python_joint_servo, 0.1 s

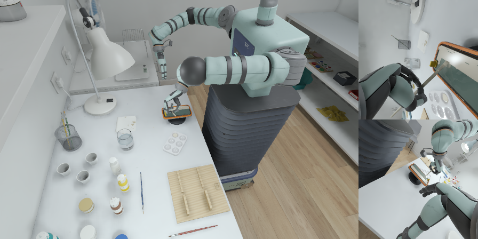R joints 40 73 -40 109 127 -74 -38, 416 -247 126, 0 0 -100, -1 100 0, 81, tips 13 -16 101, 18 94 102, 3 95 103. L joints 101 18 -109 106 101 -123 146, 420 61 98, -1 59 -81, -100 0 1, 0, tips 15 -30 90, 17 -44 91, 5 -38 54. Torso joints 228. Base. Camera 546 694 756, -17 -66 -73, -98 21 4
right.servo_j([0.693, 1.280, -0.697, 1.902, 2.217, -1.295, -0.668])
right.gripper.move(0.081)
right.move_thumb(0.013, -0.016, 0.101)
right.move_index(0.018, 0.094, 0.102)
right.move_middle(0.003, 0.095, 0.103)
left.servo_j([1.763, 0.311, -1.898, 1.850, 1.760, -2.151, 2.557])
left.gripper.move(0.000)
left.move_thumb(0.015, -0.030, 0.090)
left.move_index(0.017, -0.044, 0.091)
left.move_middle(0.005, -0.038, 0.054)
torso.move(0.228)
base.move(0.000, 0.000, 0.000)

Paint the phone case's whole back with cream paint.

right.servo_j([0.691, 1.278, -0.697, 1.901, 2.216, -1.294, -0.670])
right.move_index(0.018, 0.095, 0.102)
left.servo_j([1.723, 0.341, -1.865, 1.774, 1.682, -2.123, 2.438])
left.move_thumb(0.016, -0.033, 0.089)
left.move_index(0.017, -0.041, 0.088)
